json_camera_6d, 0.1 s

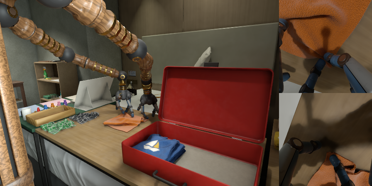R 80 173 1341, 12 95 29, -79 26 -55, 35, tips 0 -26 179, 144 0 159, 0 28 179, -146 0 158. L -122 147 1420, 4 97 23, -80 17 -58, 2, tips 0 8 179, 116 0 177, 0 -14 179, -116 0 177. Base. Camera 502, -4 -97 -23
{"right": {"position": [0.080, 0.173, 1.341], "rotation": [0.598, 0.162, -0.785, -0.793, 0.263, -0.550], "gripper": 0.035, "thumb": [0.000, -0.026, 0.179], "index": [0.144, 0.000, 0.159], "middle": [0.000, 0.028, 0.179], "ring": [-0.146, 0.000, 0.158]}, "left": {"position": [-0.122, 0.147, 1.420], "rotation": [0.601, 0.162, -0.783, -0.799, 0.165, -0.579], "gripper": 0.002, "thumb": [0.000, 0.008, 0.179], "index": [0.116, 0.000, 0.177], "middle": [0.000, -0.014, 0.179], "ring": [-0.116, 0.000, 0.177]}, "base": [0.000, 0.000, 0.000]}

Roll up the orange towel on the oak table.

{"right": {"position": [0.077, 0.170, 1.340], "rotation": [0.598, 0.163, -0.785, -0.792, 0.269, -0.548], "gripper": 0.018, "thumb": [0.000, -0.019, 0.179], "index": [0.146, 0.000, 0.158], "middle": [0.000, 0.019, 0.179], "ring": [-0.146, 0.000, 0.158]}, "left": {"position": [-0.122, 0.147, 1.420], "rotation": [0.601, 0.162, -0.783, -0.799, 0.165, -0.579], "gripper": 0.000, "thumb": [0.000, -0.008, 0.170], "index": [0.115, 0.000, 0.177], "middle": [0.000, 0.009, 0.166], "ring": [-0.116, 0.000, 0.177]}, "base": [0.000, 0.000, 0.000]}
